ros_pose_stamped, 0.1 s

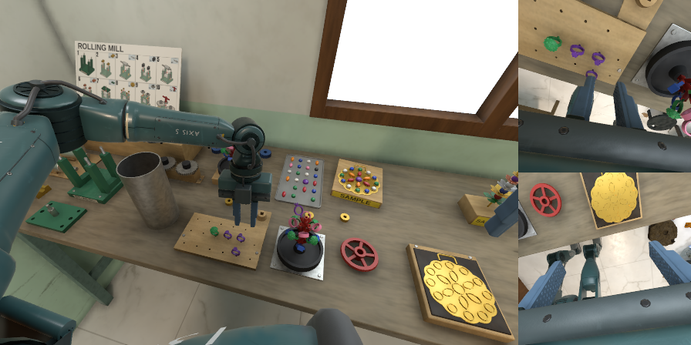R 377 -299 286, 0 0 -100, 0 -100 0, 110. L 419 144 106, -24 -3 -97, 16 -99 -1, 26. Base. Head 16 41. Camera 110 23 547, 72 20 -66, 27 -96 0
right_pose: {position: {x: 0.3768, y: -0.2989, z: 0.2862}, orientation: {x: 1.000, y: -0.001, z: 0.000, w: 0.000}}
right_gripper: {position: 0.1100}
left_pose: {position: {x: 0.4194, y: 0.1441, z: 0.1064}, orientation: {x: 0.989, y: 0.081, z: -0.120, w: 0.005}}
left_gripper: {position: 0.0259}
base: {forward: 0.0000, left: 0.0000, turn_left: 0.000}
head: {pan: 0.276, tilt: 0.721}

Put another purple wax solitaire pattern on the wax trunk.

right_pose: {position: {x: 0.3768, y: -0.2990, z: 0.2862}, orientation: {x: 1.000, y: -0.001, z: 0.000, w: 0.000}}
left_pose: {position: {x: 0.4129, y: 0.1575, z: 0.0793}, orientation: {x: 0.990, y: 0.020, z: -0.141, w: 0.002}}
